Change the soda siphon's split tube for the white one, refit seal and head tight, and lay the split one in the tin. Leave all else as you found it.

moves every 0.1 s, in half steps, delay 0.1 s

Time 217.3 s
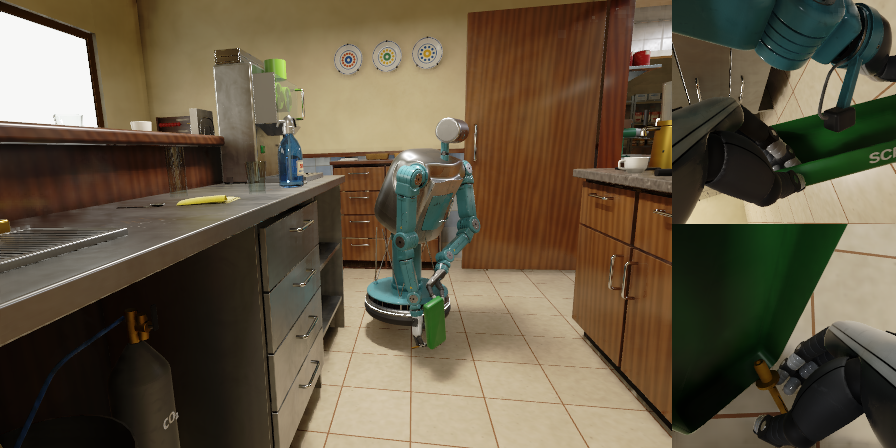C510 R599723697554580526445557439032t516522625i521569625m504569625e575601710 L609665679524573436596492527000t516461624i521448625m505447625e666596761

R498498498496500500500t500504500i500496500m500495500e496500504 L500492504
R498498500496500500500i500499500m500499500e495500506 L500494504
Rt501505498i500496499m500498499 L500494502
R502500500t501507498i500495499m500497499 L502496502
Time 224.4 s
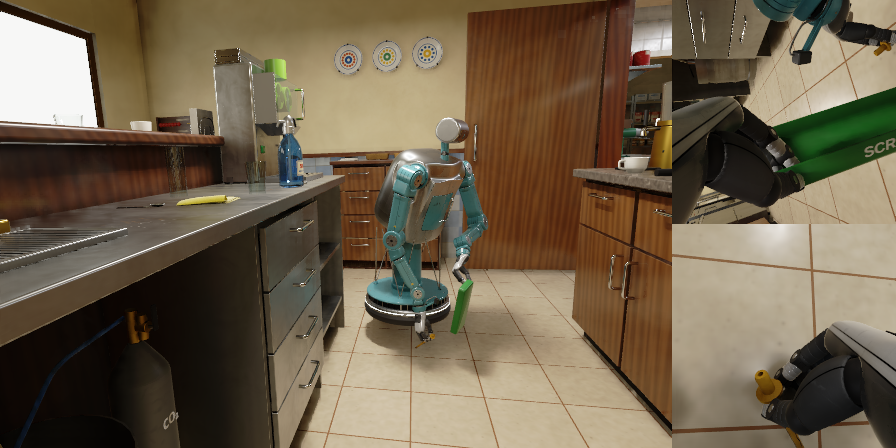C510 R601715691554581524445555437004t515536624i521555625m504556625e561599711 L646650692541573446584492554000t515460624i521447625m503448624e686598785

R519458462 L568488570500478498500
R521456460 L566488571500478500500e521480581
R523454458 L566488571500478500500e523474578
R523454458 L566488569500480498500
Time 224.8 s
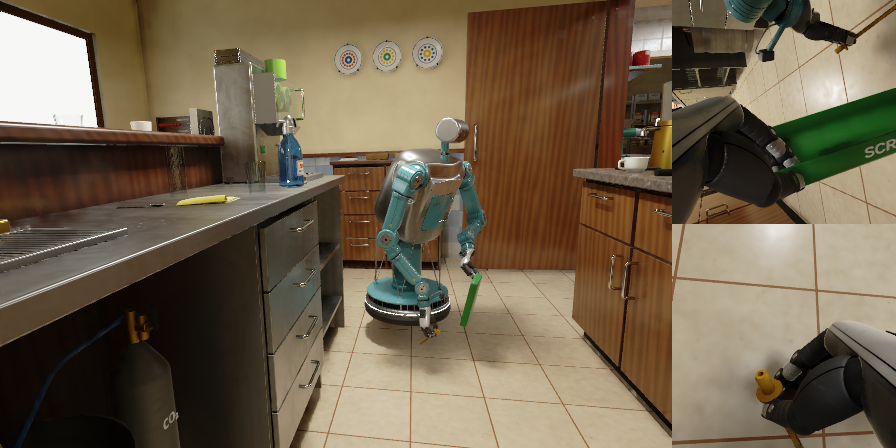C510 R606705682554581524445555437004t515536624i521555625m504556625e552597708 L663647709550573454573492567000t515460624i521447625m503448624e693593807

R521456458 L564490567500480498500
R519460462 L557490559500482500500
R517466466 L549490552500484500500
R512476475 L540492541500486500500
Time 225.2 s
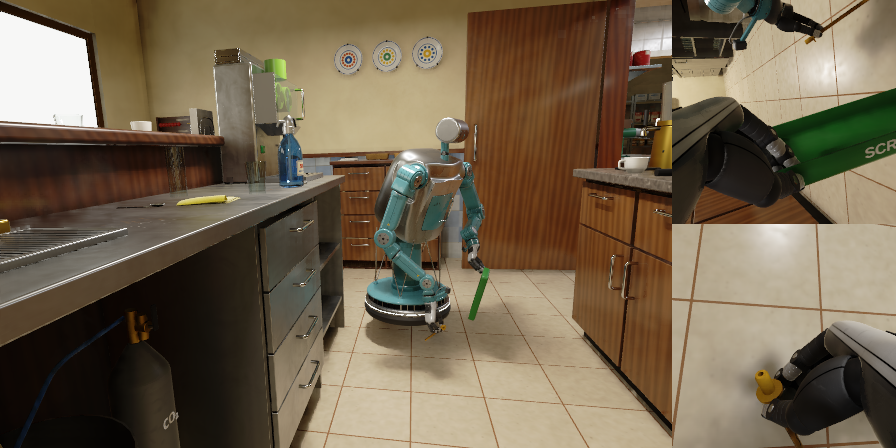C510 R610697675554581524445555437004t515536624i521555625m504556625e550596704 L674645721555573461565491575000t515461624i521447625m503448624e695588817

R509484483 L531494534500490500500
L522496524500494500500
L515498517500494498500
R500500500 L507498507
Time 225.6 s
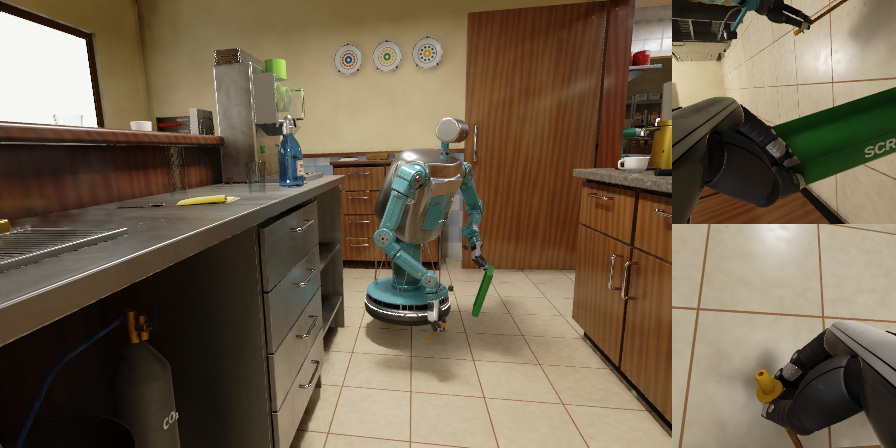C510 R611694672554581524445555437004t515536624i521555625m504556625e549596703 L681644727558573465560491580000t515461624i521447625m503448624e696583825

hold
Lt499486495i499510496m501507497
hold
hold
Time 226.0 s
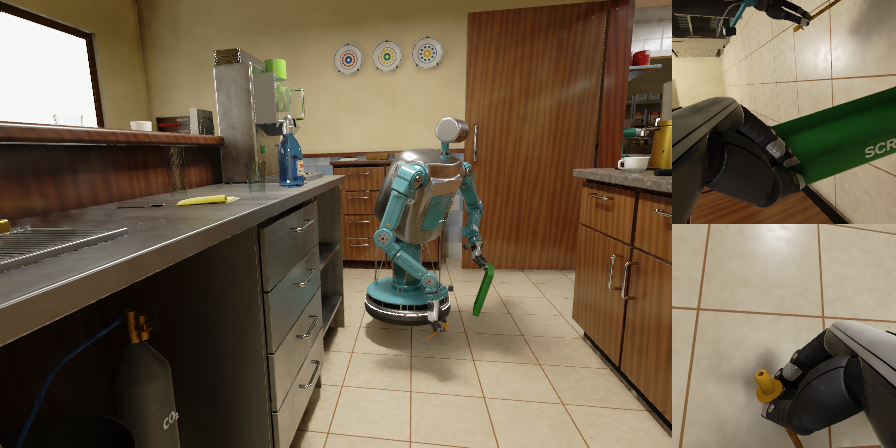C510 R611694672554581524445555437004t515536624i521555625m504556625e549596703 L681644728559573465559491580000t515460624i520447625m503448624e696583826

R500496500 L500496500
R502490498e503494512 L502488500e498490502
R502482498e508488521 L502480500498500500500e494482504
R500476500e508480523 L500474500e490476505
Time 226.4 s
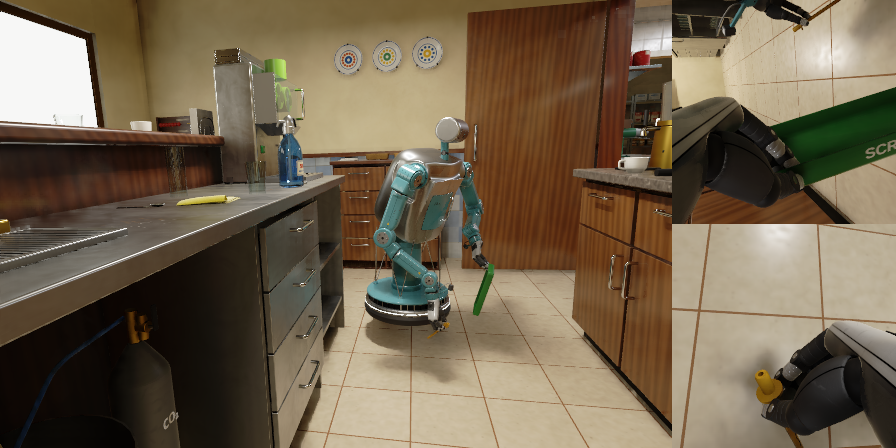C510 R612692672554581524445555437004t515536624i521555625m504556625e550594705 L681642728559573465559491580000t515461624i520447625m504448624e696581826

R498470500e506474520 L498470500e488472505
R500464500e506468518 L498462498e488466505
R500458500e506464520 L500456500e490462505
R502452500498500498500e504462520 L500452500e492458505
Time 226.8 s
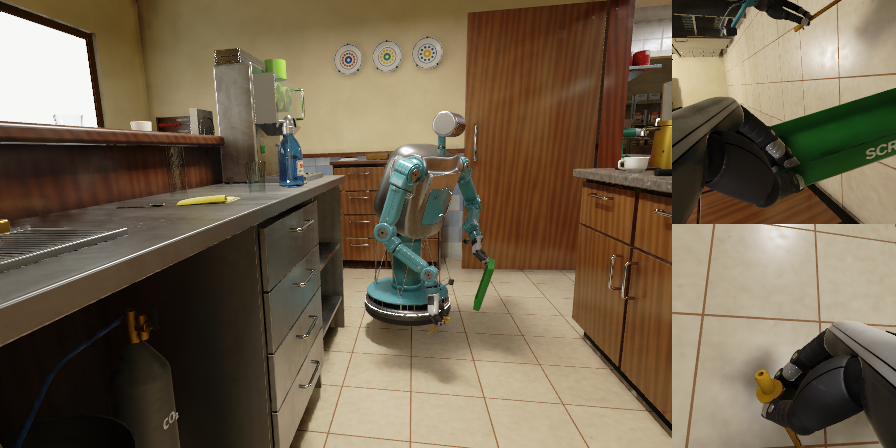C510 R612686672554581524445555437004t515536624i521555625m504556625e550590708 L681635728559573465559491580000t515461624i520447625m504448624e694576827

R502446500e500460520 L500446500e495456506
R500450500e501462516 L500448500e494456504
R500454500e503462514 L500454500e494458504
R500458498e505462512 L500458500e492458503
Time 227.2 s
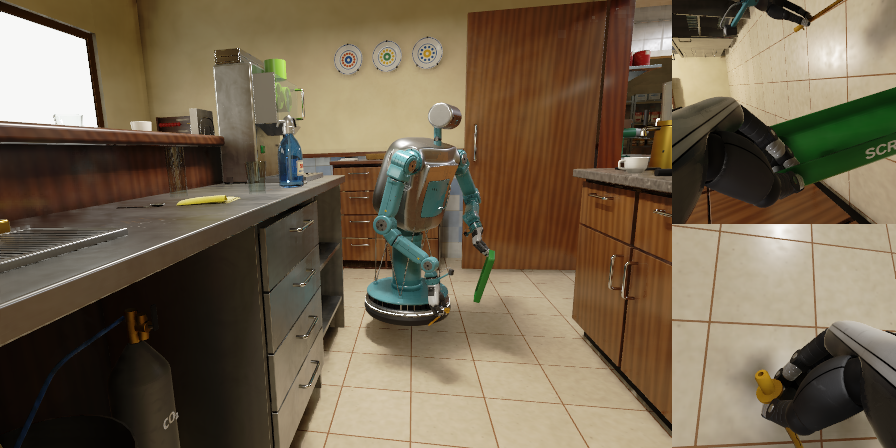C510 R612675672555580523446555436004t515536624i521555625m504556625e551582712 L681625728559573465559491580000t515461624i520447625m504448624e692567828

R500458500e507462509 L500456500e492458503
R500458500e505460510 L500456500e494458503
R500458500e505460510 L500456500e494458503
R500456500e505460510 L500456500e494456503
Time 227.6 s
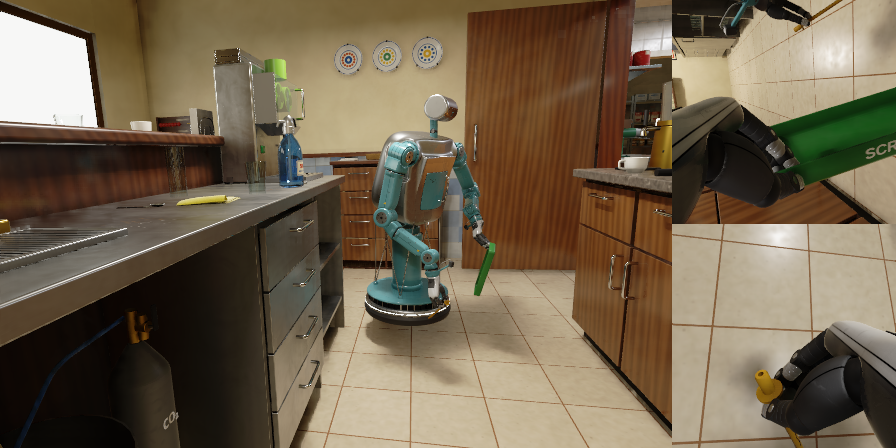C510 R612666671555580523446555437004t515536624i521555625m504556625e552573714 L681615728559573465559491580000t515461624i520447625m504448624e691558829

R500454500e503460510 L500454500e494456503
R500458500e505460508 L498456500e496456502
R500458500e505460508 L498456500e496456502
R500456500e504460506 L500456500e494456503
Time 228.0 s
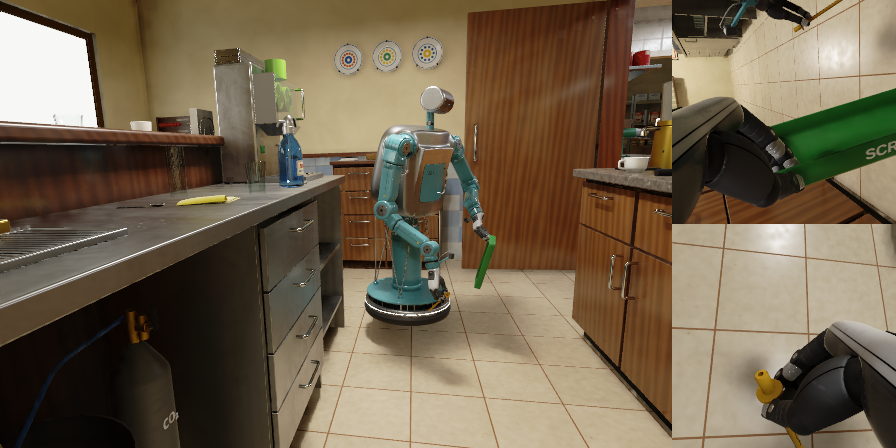C510 R612655671555580523446555436004t515536624i521555625m504556625e553563716 L681605728559573465559491580000t515461624i520447625m504448624e689547829

R498458502e504458506 L500458500e494456503
R500458500e504458506 L500456500e494456503
R500458500e506460505 L500456500e494456503
R500458500e506458505 L500458502e494456503
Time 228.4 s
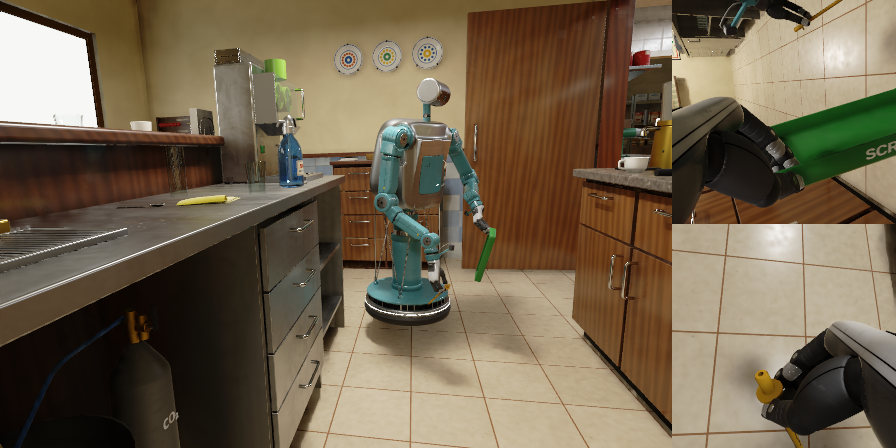C510 R612646672555580523446555436004t515536624i521555625m504556625e554554718 L681596728559573465559491580000t515461624i520447625m504448624e688538829

R500456500e504458506 L498456500e496454502
R500456500e504458504 L498456500e496456502
R498456500e504458506 L500454500e496456502
R500458500e506458505 L500456500e496456502
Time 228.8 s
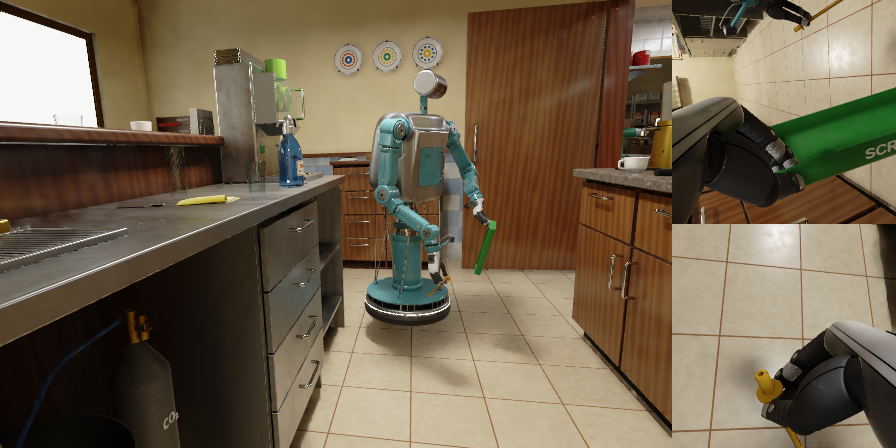C510 R612638672554581523446555436004t515536624i521555625m504556625e554547719 L681588728559573465559491580000t515461624i520447625m504448624e687531830

R500456502e504458504 L500456500e496456502
R500458500e504458504 L500458500e494456503
R498458500e506458503 L500456500e496456502
R500458500e506458503 L500456500e496456502
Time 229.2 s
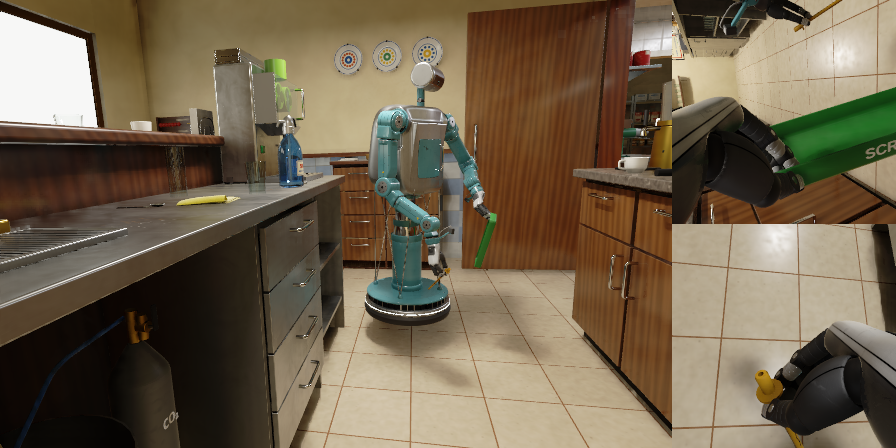C510 R612627672555581523446555436004t515536624i521555625m504556625e555535720 L681577728559573465559491580000t515461624i520447625m504448624e686519830

R500460502502500502500e506458501 L500458500e496456500
R500460502e506458501 L498460500e496458500
R498460500e504458504 L498458500e496458500
R498460500e504458504 L500458500i500509497e494458503
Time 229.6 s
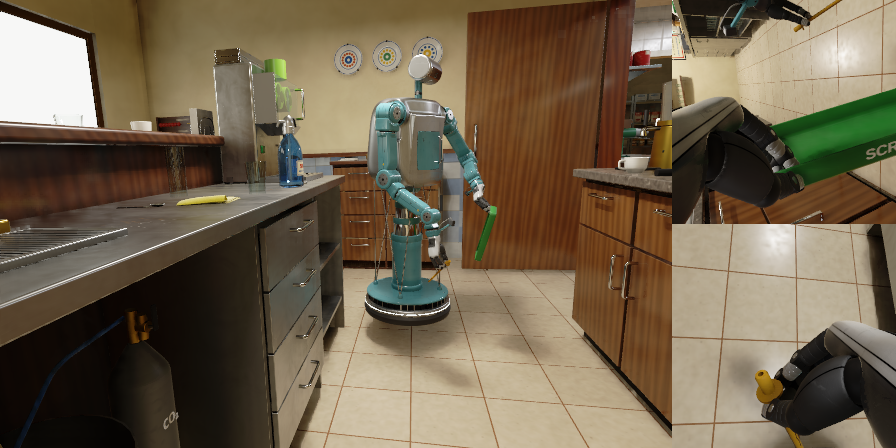C510 R611619672554581524446555437004t515536624i521555625m504556625e557526721 L681569728559573465559491580000t515461624i520447625m504448624e685510830

R500458500e504458504 L500458500e496458502
R500458500e504458506 L500458502e496458502
R500460502e504458506 L500458502e496458502
R500460502e504458504 L500460500e496458500
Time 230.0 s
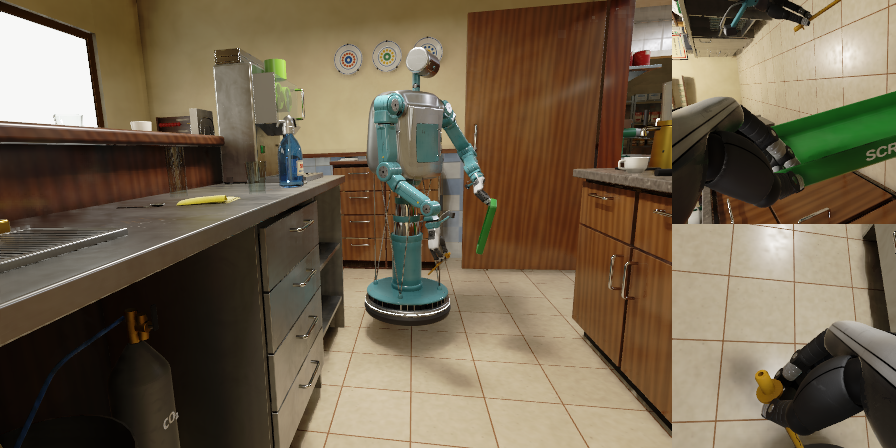C510 R611611672554581524446555437004t515536624i521555625m504556625e557520721 L681561728559573465559491580000t515461624i521447625m504448624e684503830

R500460500e506458503 L500460500e496458500
R498460500e506458503 L500458500e496458500
R498462500e508456501 L498460500e494458501
R500466500e510454497 L498466500e492460499
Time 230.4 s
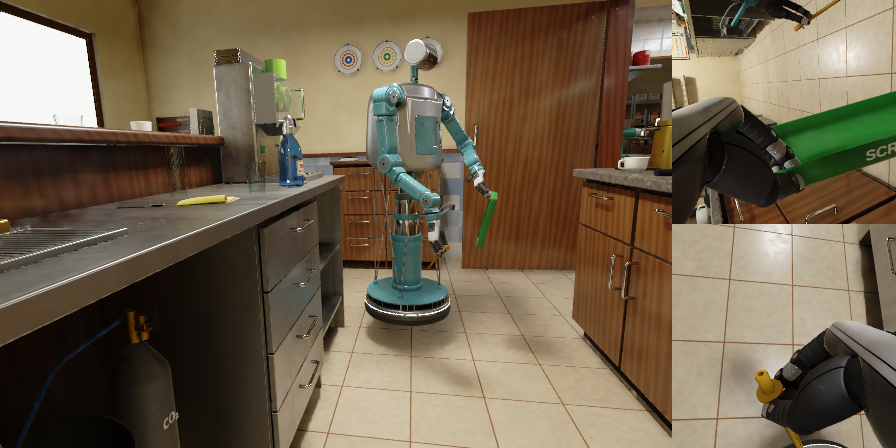C510 R611603672554581524445555437004t515536624i521555625m504556625e558511722 L681552728559573465559491580000t515461624i521447625m504448624e683494830

R500472500e514458495 L498472500e492464499
R500480500e510470499 L500478500e494474501
R500488502e506484503 L500486502e496486500
R500494500e504494506 Le498496502
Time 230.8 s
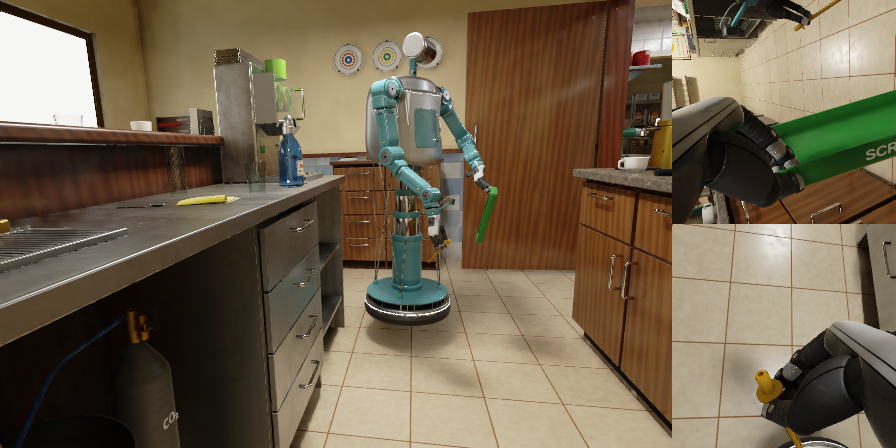C510 R611597672554581524446555437004t515536624i521555625m504556625e561501722 L681547728559573465559491580000t515461624i521447625m504448624e681486830

hold
R500498500
hold
Rt499504499i500498500
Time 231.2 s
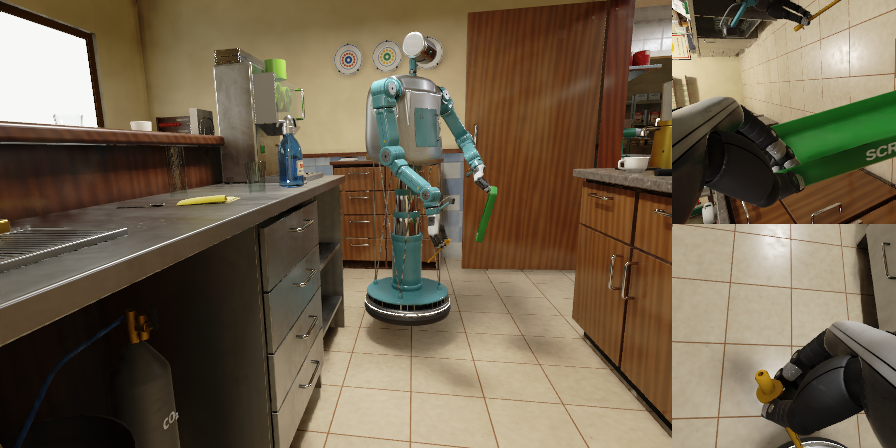C510 R611597672554581524445555437004t515536624i521555625m504556625e561501722 L681547728559573465559491580000t515461624i521447625m504448624e681486830

hold
R500492498500498502500 L502494500
R502484496498496502500 L504486500500498500500
R503472492496494502500e480502498 L508476499500494500500
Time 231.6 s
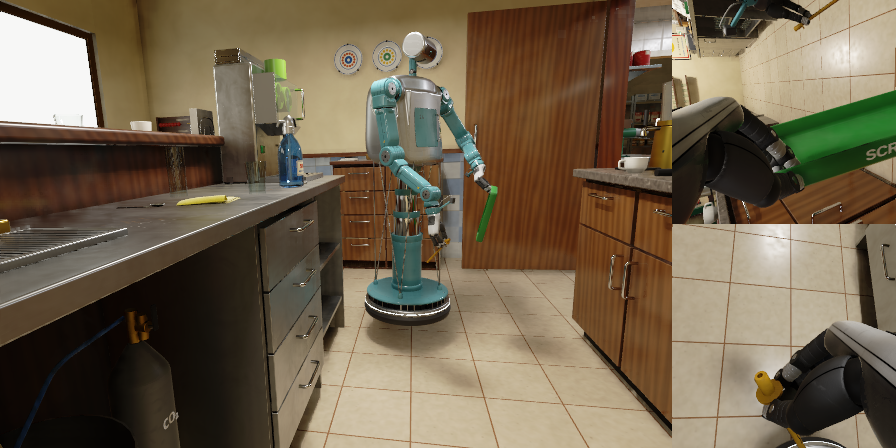C510 R611595672553581524446554436005t515536624i521555626m504556625e561501723 L682546728559573465558491581000t515461624i521447625m504448624e682486830

R505462488494492504500e469502493 L512466499500492500500
R506448481493488507500e465502487 L516456497500490500500
R508434479493486507500e460500479 L522446496500488500500
R512420477491482509500e455494464 L528434496500484500500
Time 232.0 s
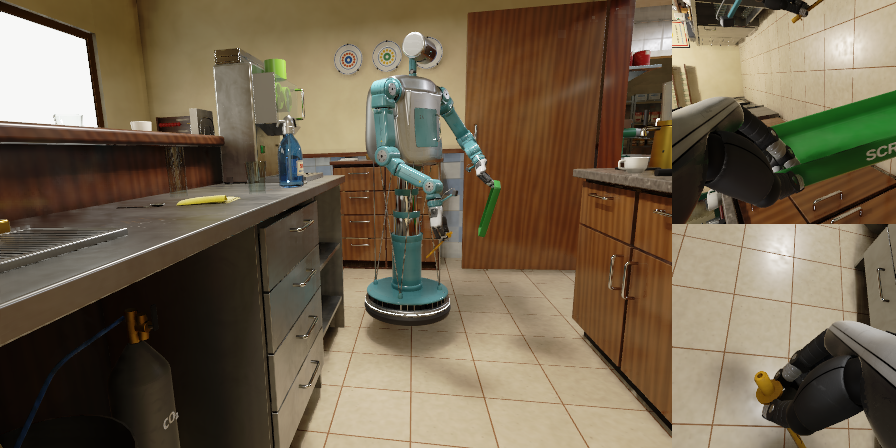C510 R612585668547585524449548429005t515536624i521555626m504556625e553502720 L685537728562573470552491585000t515461624i521447625m504448624e684484831

R514410473489480511500t501505499i500497499e456490452 L530424495500482500500
R515398469487478511500t501506498m500498499e470490452 L534414495500480500500
R515388467485474511500e482490459 L538406493500478500500
R517382464485474513500e495490460 L540402493500476500500
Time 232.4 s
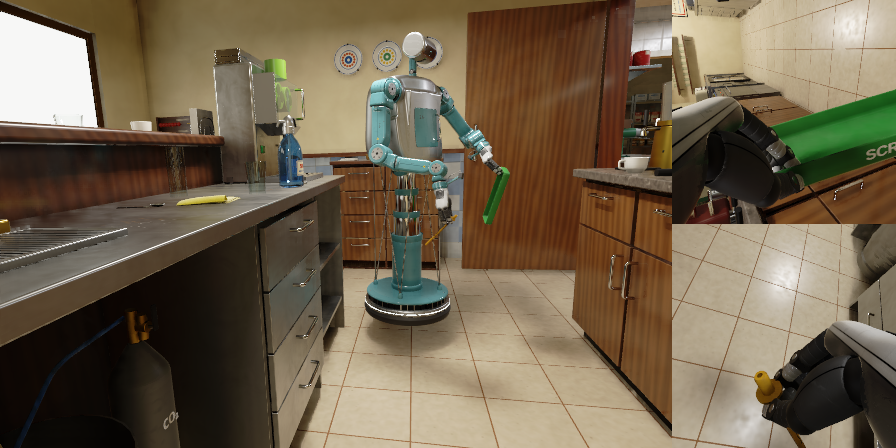C510 R615564662536591522458536417004t515536624i521555626m504556625e546500711 L693519727565573479540491591000t515461624i521447625m504448624e688481828

R515382465485474515500e502488456 L538400495500476500500
R515380467485472515500e506484451 L538400495500476500500
R514380471483472513500e510482449 L538402495500476500500
R512380477483474513500e514480447 L536402495500476500500
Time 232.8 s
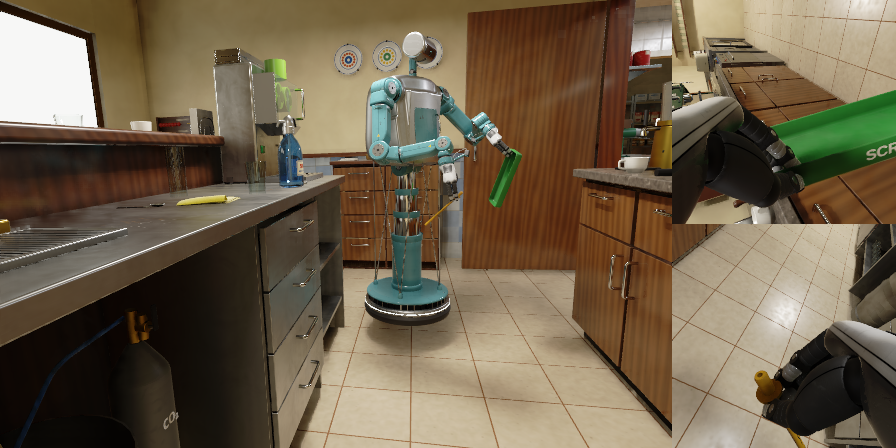C510 R617538655522596516472522406004t515536624i521555626m504556625e547497701 L701499726568573491523491597000t515461624i521447625m504448624e693478821

R510380481483474515500 L532400497500476500500
R509380485483472515500 L530398497500476500500
R507380489483472515500 L528398500500476500500
R504404496487476513500 L520418500500480498500
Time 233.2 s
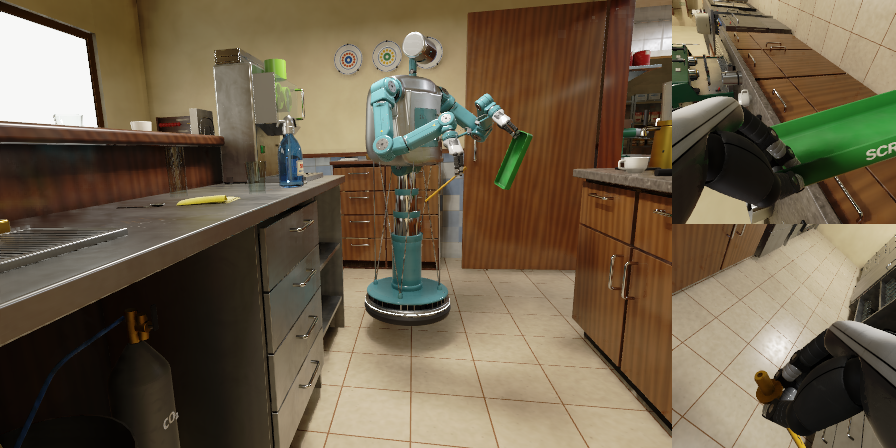C510 R619516652511599507488509401004t515536624i521555626m504556625e550493693 L707480726568573501508491599000t515461624i521447625m504448624e697474811

R502436498493484509500 L512446501500486498500
R502458500495490506500e508482473 L506464501500490500500
R506458501494490504500e501470460 L506466501500492500500i499510495
R510456501494488503500e478418408 L506466501500492500500
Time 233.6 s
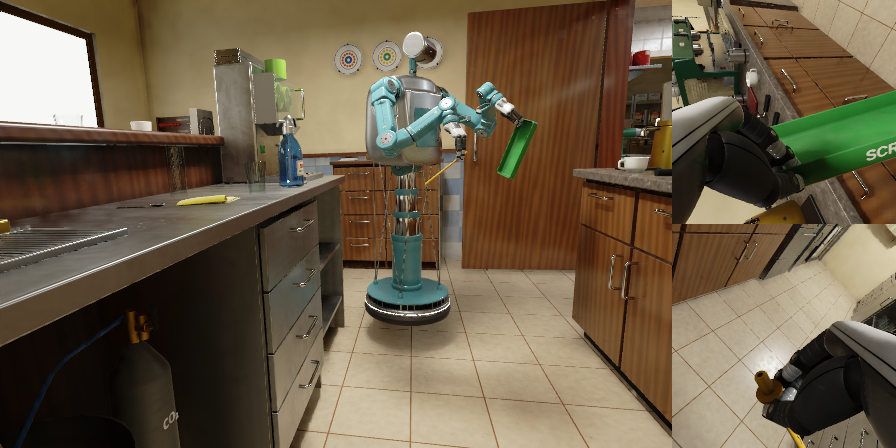C510 R619501651503600501500501400004t515536624i521555626m504556625e553486683 L710468727568573508497491600000t515461624i521448625m504448624e700468802

R500462500494490504500e469400396 L506466501500492500500
R490456499495492508500e479400415 L508458501500490500500
R496432502493484509500e494386424 L510442503500486500500i500509496
R500412504489480511500e502370430 L512426505500482498500e519446462
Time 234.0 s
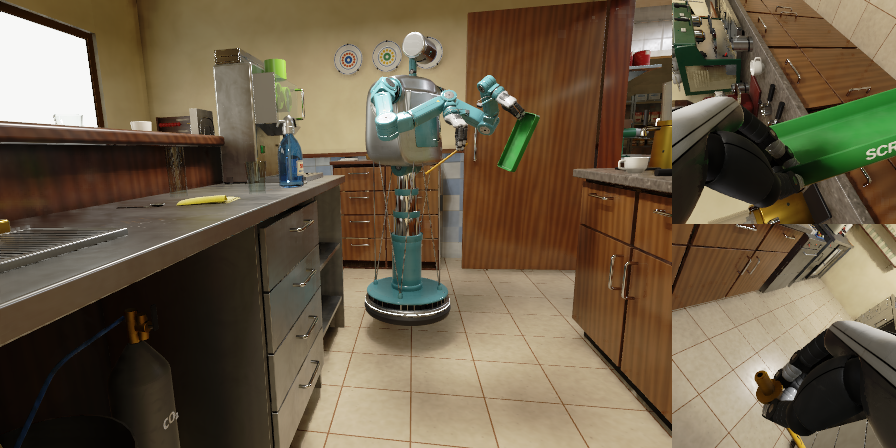C510 R619493651499600496507496400004t515536624i521555626m504556625e549471668 L711460728567573513491491599000t515461624i520448625m504448624e701465798

R500402504487478513500e507366441 L512416503500480498500e542394480
R500390504485474513500e508368457 L514406503500478500500e552350502
R498382504485472515500e506374471 L517404509498476500500e539342511
R499378506483470515500e505384486 L515408511498478500500e519362510
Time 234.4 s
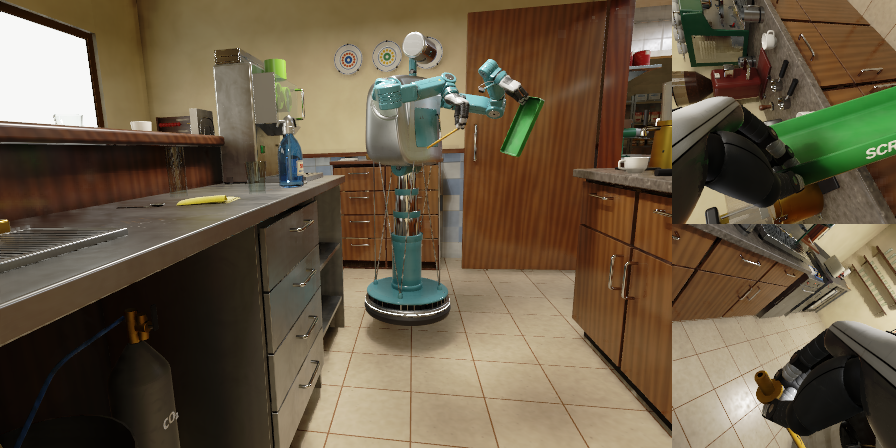C510 R619468651490598482528486405004t515536624i521555626m504556625e550437654 L715440729565572525474491596000t515461624i520447625m504448624e710436794

R499382506483472515500e501398494 L513416507498480500500e504386506
R501390506485474513500e502414502 L510424505498482502500e496406500
R500404504487476513500e498428504 L508438503500486502500e494426501
R500416504487480511500e493430509 L508450503500490500500e492446503
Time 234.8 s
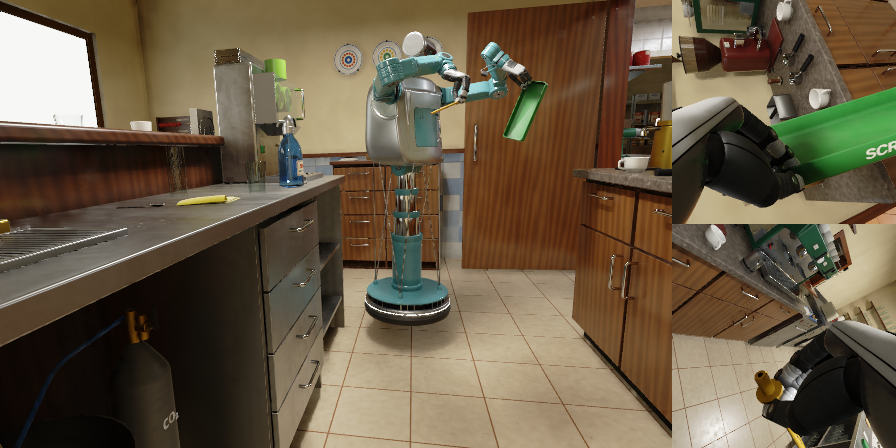C510 R618447652485594470546480414004t515536624i521555626m504556625e551421653 L717426731560573532462491592000t515461624i520447625m504448624e711419794

R500430502489484509500t501504500m500499500e489436511 L506462501498492498500e494460504
R498442502493486507500e487448511 L502474502e492472503
R498458502494490504500t501504499e489460511 L500484500500498500500
R500472502496494502500m500499499e495472508 L500492500500498500500
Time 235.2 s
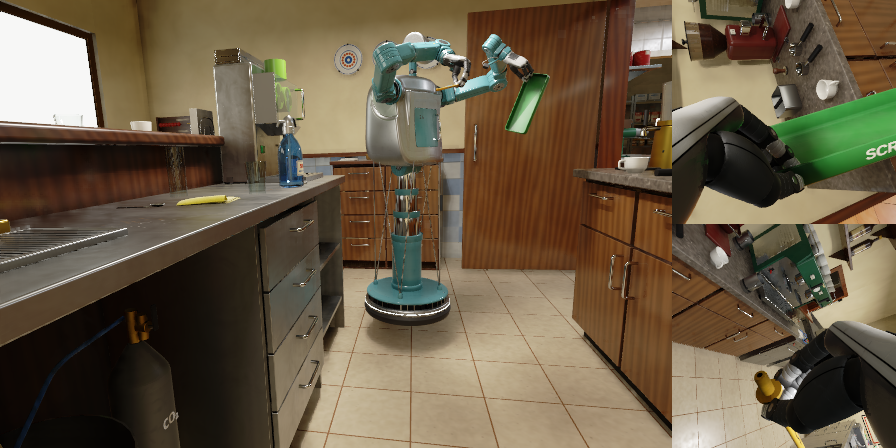C510 R618431652484591461558477422004t515536625i521555626m504556626e548406656 L718418731559573535457491590000t515461624i520447625m504448624e709408795

R500484500498496502500e496486504
R500492500e498494502
L500500500
R500500500
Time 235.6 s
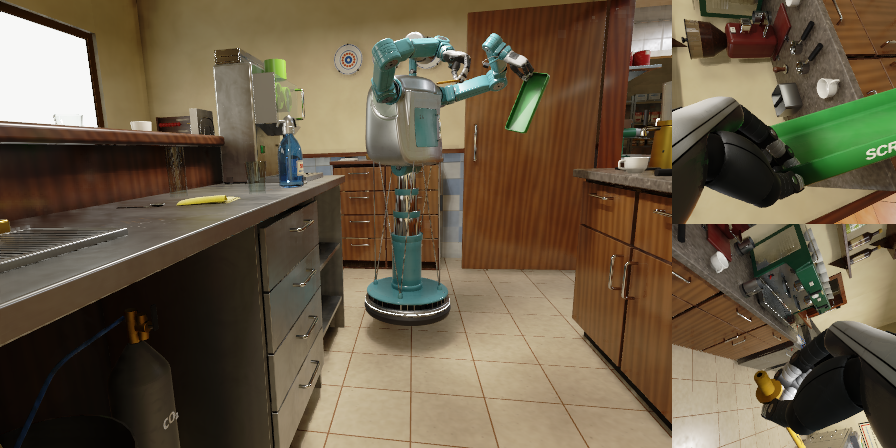C510 R618429652483590460559477423004t515536624i521555626m504556625e547404657 L718418731559573536457491590000t515461624i520447625m504448624e709408795

hold
B501500499
B503501496
B505502492
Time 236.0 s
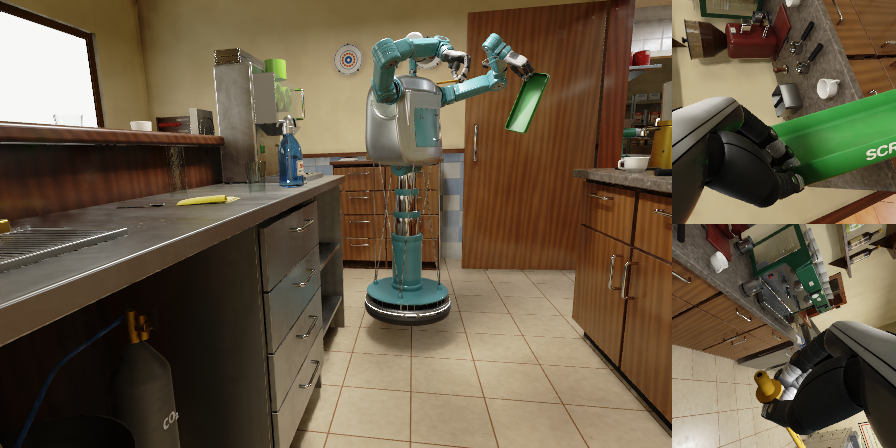C510 R618429652483590460559477423004t515536624i521555626m504556625e547404657 L718418731559573535457491590000t515461624i520447625m504448624e709408794

B507504487
B510505483
B513506480
B516507476
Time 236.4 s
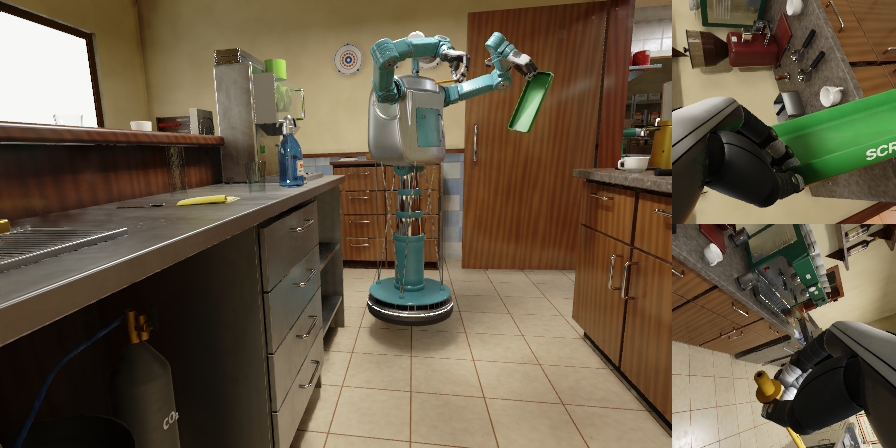C510 R616429649481590461555477420004t515536624i521555626m504556625e546404657 L720418723561573532462491592000t515461624i520447625m504448624e715408786

B518508471
B521509467
B523510464
B525510461
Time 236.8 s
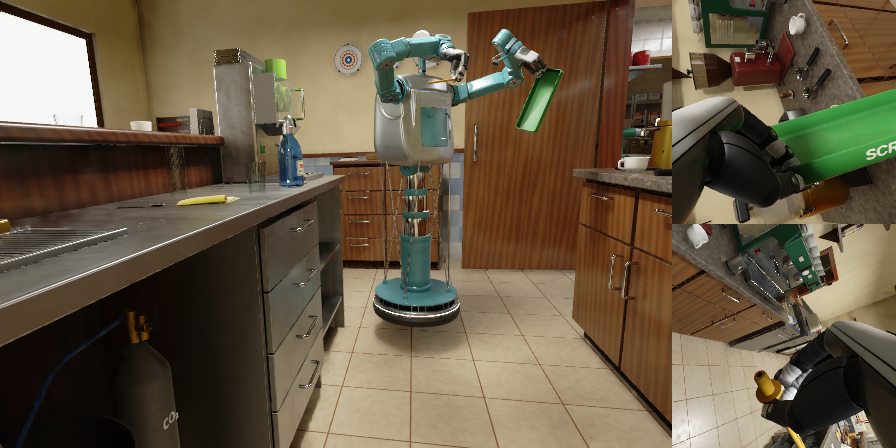C510 R612429644478590463548477415004t515536624i521555626m504556625e544404658 L722418708563573527470491595000t515461624i520447625m504448624e721408774

B527511457
B530512453
B532513449
B534514446
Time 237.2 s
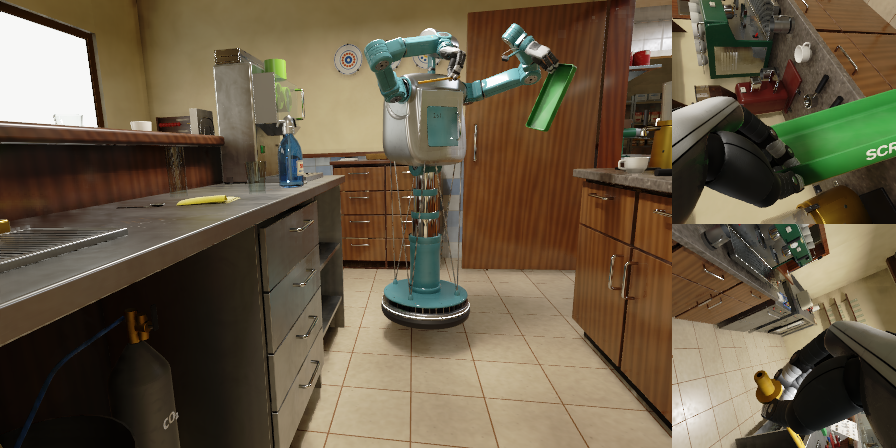C510 R605429635472590466534477409004t515536624i521555626m504556625e539404660 L724418681567573517485491599000t515461624i520447625m504448624e734408744

B536515444
B538516441
B540516437
B542517434
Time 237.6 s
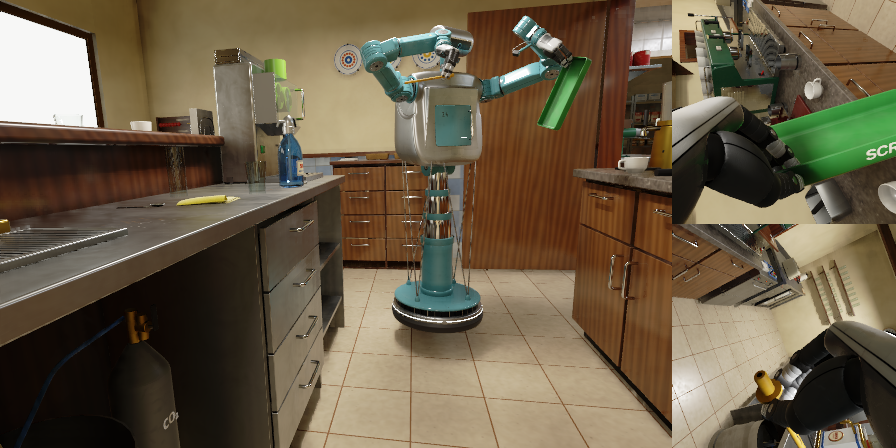C510 R595429627467590472517476404004t515536624i521555626m504556625e534404663 L720418650568573504504491600000t515461624i520447625m504448624e742408710

B544517432
B545518430
B547518428
B548518425
